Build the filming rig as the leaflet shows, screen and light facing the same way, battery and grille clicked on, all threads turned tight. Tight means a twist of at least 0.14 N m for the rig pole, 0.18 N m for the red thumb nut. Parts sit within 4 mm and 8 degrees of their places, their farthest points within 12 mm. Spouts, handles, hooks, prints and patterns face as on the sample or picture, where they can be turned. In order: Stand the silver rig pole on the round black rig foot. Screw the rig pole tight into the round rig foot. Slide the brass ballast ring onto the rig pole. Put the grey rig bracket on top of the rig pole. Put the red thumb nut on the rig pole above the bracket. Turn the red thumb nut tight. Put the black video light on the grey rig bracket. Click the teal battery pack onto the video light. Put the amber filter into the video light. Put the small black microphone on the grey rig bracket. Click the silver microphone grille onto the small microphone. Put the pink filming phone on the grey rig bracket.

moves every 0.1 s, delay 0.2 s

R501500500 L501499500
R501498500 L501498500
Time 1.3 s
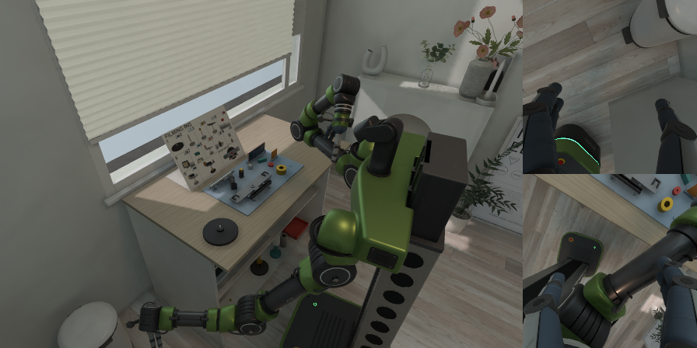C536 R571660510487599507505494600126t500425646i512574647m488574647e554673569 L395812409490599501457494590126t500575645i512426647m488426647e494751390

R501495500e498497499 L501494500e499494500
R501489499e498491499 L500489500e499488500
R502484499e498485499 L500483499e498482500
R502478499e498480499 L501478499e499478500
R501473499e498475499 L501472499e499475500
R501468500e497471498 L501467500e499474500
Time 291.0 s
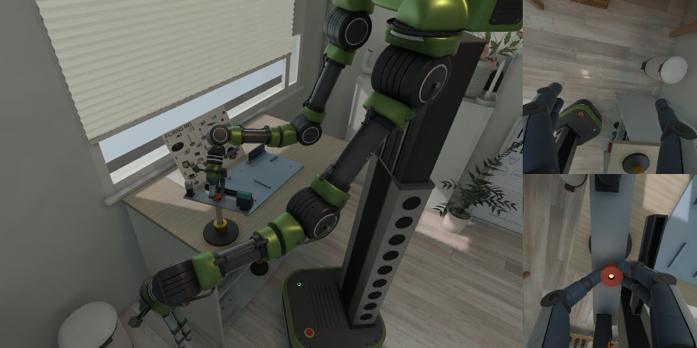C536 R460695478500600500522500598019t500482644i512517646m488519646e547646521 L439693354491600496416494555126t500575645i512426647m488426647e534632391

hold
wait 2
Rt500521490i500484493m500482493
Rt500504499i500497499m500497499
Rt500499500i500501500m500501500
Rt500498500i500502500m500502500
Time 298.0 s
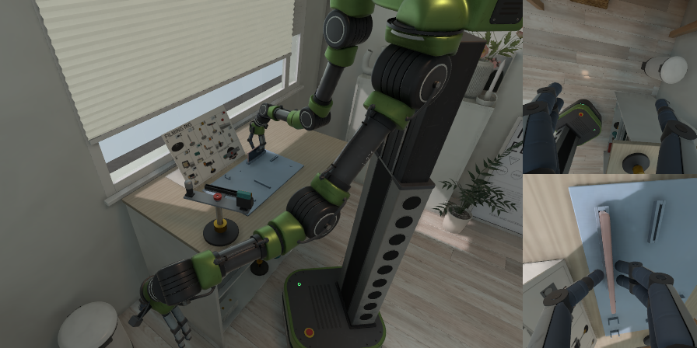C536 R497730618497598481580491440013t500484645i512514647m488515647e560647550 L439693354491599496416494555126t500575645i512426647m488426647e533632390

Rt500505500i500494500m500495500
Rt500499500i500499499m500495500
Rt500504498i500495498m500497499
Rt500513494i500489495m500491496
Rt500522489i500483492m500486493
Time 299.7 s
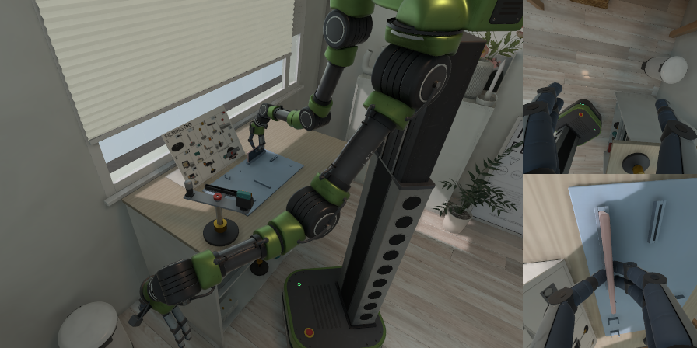C536 R497730618497598481580491440003t500489645i512509647m488509646e560647550 L439693354491599496416494555126t500575645i512426647m488426647e533632390

hold
R501491499
R500483499
R500473498
R499469495500498500500
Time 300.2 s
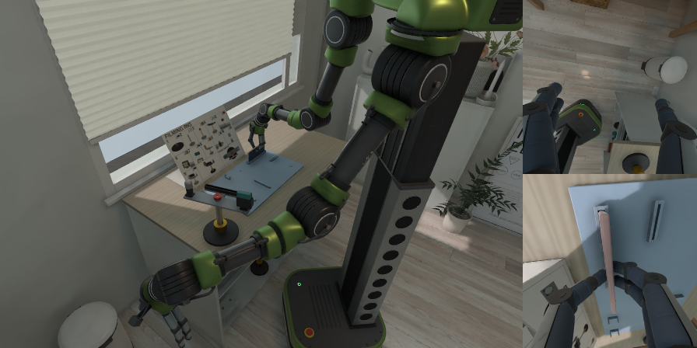C536 R497729617497598481580491440003t500489645i512509647m488509646e560648549 L439693354491599496416494555126t500575645i512426647m488426647e533632390

R497468486501494500500
R495471475501490500500
R492474463500485500500
R490474455500481501500
R489474449500478501500
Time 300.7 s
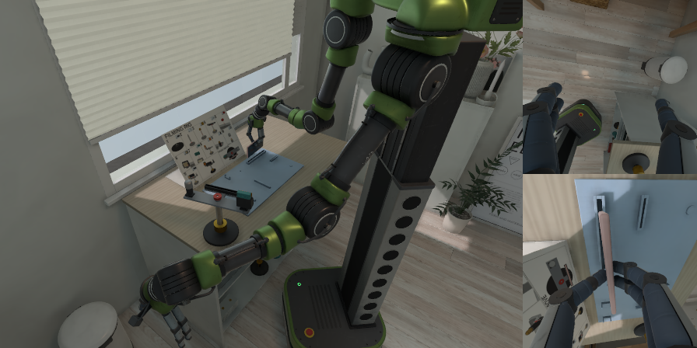C536 R495715610499598482586492449003t500489645i512509647m488509646e564649543 L439693354491599496416494555126t500575645i512426647m488426647e534632390

R489474447500477501500
R488474447500477500500
R488474447500477500500
R488475447500477500500
R488474447500477501500i500482491m500483491
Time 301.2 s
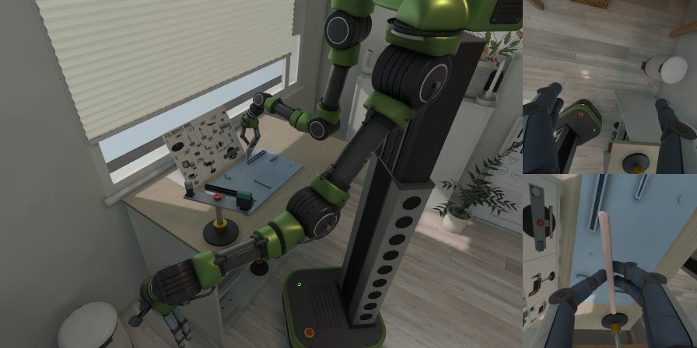C536 R489704587504599483598492481003t500489645i512509647m488509646e568650534 L439693354491599496416494555126t500575645i512426647m488426647e533632390

R488474447500477501500
R488474447500477500500
R488474446500477500500
R488474446500478500500
R488474447500478501500
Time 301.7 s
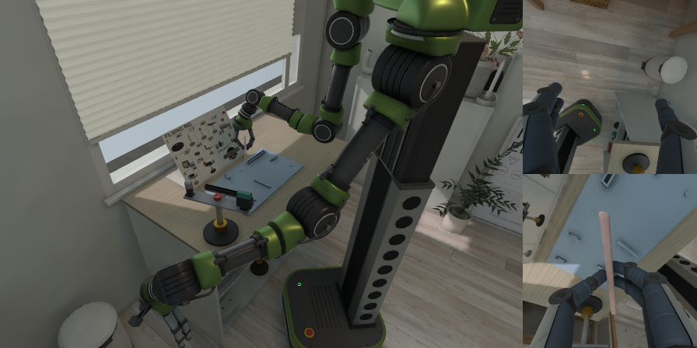C536 R484694566509599487599492512003t500489645i512509647m488509646e570651532 L439693354491599496416494555126t500575645i512426647m488426647e533632390

R488475447500477501500
R488477447500477500500
R488479447500477500500
R488482447500478500500
R488484447500477500500
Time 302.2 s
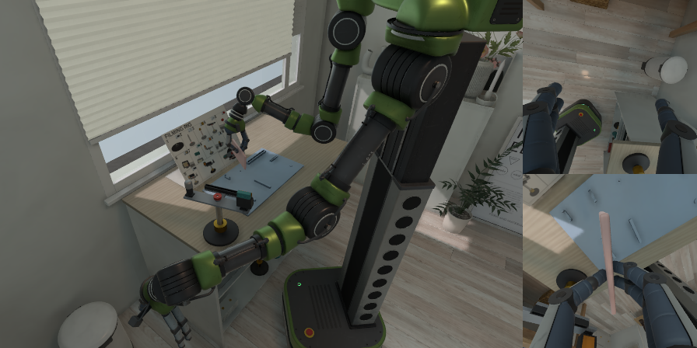C536 R478683542513599492589492545003t500489645i512509647m488509646e568651531 L439693354491599496416494555126t500575645i512426647m488426647e534632390

R488487447500477500500
R488489447500477500500
R489492447500478501500
R488493447500478501500
R489496448500478500500
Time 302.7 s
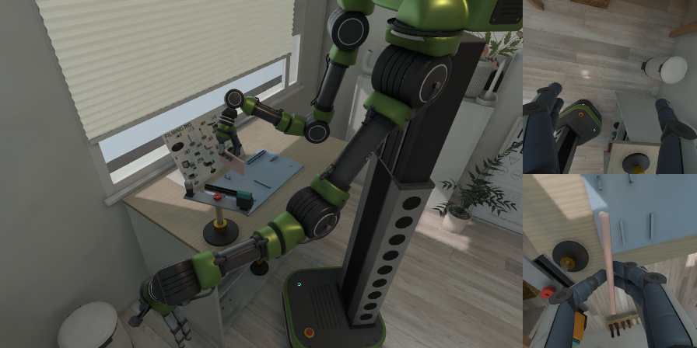C536 R471677516514599499565491576003t500489645i512509647m488509646e557649529 L439693354491599496416494555126t500575645i512426647m488426647e534632391

R490497451500479500500
R491498457500482500500
R493498465500485501500
R495499474500489501500
R497499483499492500500
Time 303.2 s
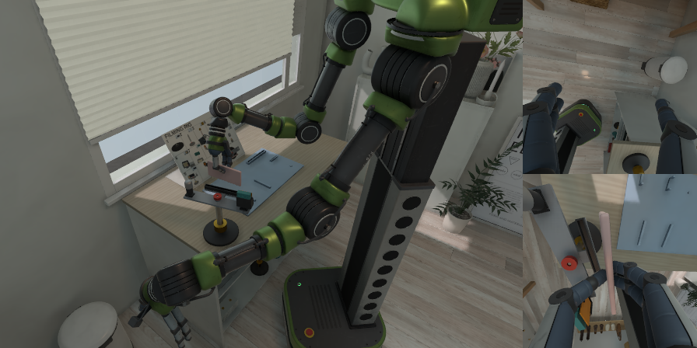C536 R466676496514599504541490590003t500489645i512509647m488509646e548647525 L439693354491600496416494555126t500575645i512426647m488426647e534632391

R499499491499495500500
hold
hold
hold
hold
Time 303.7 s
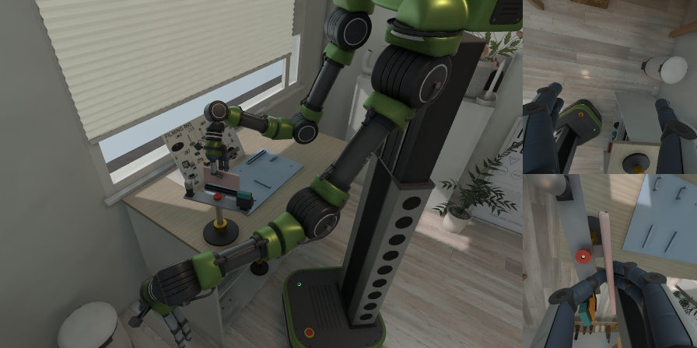C536 R464677490513599505532491594003t500489645i512509647m488509646e544646522 L439693354491600496416494555126t500575645i512426647m488426647e534632391

hold
hold
R501499502
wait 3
R502502501501501500500
R502505501
R502508501
R502508501501500501500
R502507501
